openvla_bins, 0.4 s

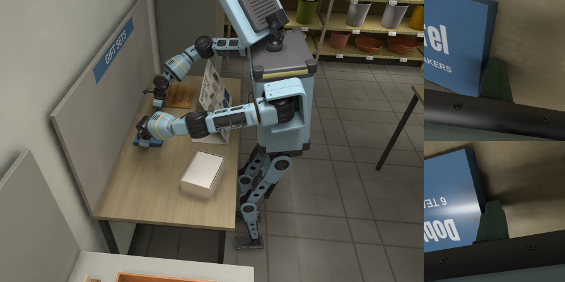R -319 -144 1847, -20 82 53, 5 -53 84, 0. L -340 25 1662, -16 47 87, -13 86 -49, 0. Base. Camera 1162, 2 -74 -67

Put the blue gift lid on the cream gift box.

128 132 124 128 128 128 0 129 124 133 128 128 128 0 128 128 128
